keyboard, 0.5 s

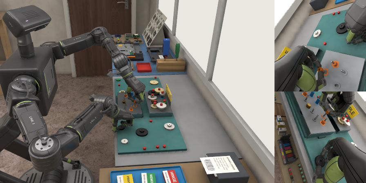R -60 706 897, 0 100 0, 69 -1 72, 15, tips 17 25 106, 18 68 108, 7 43 74, -10 41 66, -22 39 60. L 2 657 1047, 0 100 0, -83 0 56, 2, tips 17 -34 106, 18 -57 108, 7 -45 63, -10 -43 56, -22 -42 51. Base. Camera 715, 1 49 87, 100 -2 0

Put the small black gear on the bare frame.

R> x15 thumb 0 4 -2 index 1 -4 -3 middle 0 -1 -2 ring 0 0 -3 little 1 0 -2 L> x2
